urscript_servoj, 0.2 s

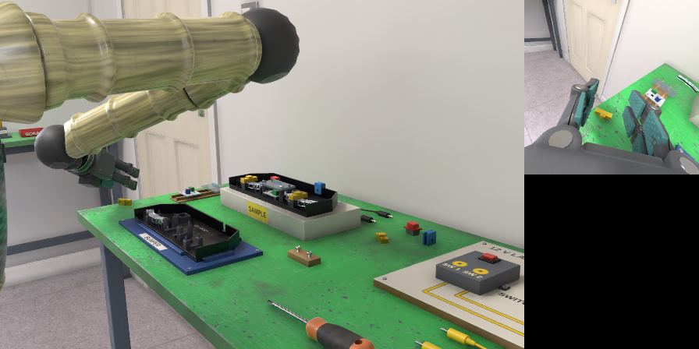R joints 94 -7 68 122 18 80 109, 486 369 71, 68 55 -48, 63 -78 0, 52. Torso joints 590. Camera 107 -867 350, 52 83 -22, 84 -54 -4
servoj([1.6365, -0.1169, 1.1905, 2.1217, 0.3207, 1.4049, 1.8995])
rq_move(136)
set_torso([0.590])

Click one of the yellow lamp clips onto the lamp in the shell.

servoj([1.5964, -0.1829, 1.1603, 2.0867, 0.2307, 1.5888, 1.9797])
